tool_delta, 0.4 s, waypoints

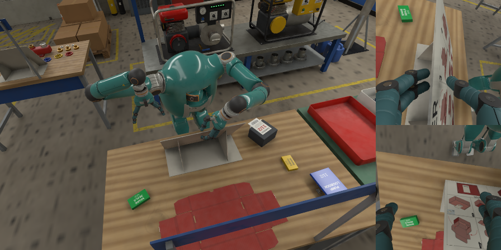R -255 720 738, -1 100 -1, 92 1 40, 126, tips 0 -75 146, 12 74 147, -12 74 147. L 17 769 652, -62 79 6, -20 -23 95, 26, tips 0 21 145, 12 -22 147, -12 -21 147. Base. Camera 1812, -6 73 68, 100 8 0

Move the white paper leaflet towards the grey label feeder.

L500500500500500500489t500495501i500506500m500506500 B500500500
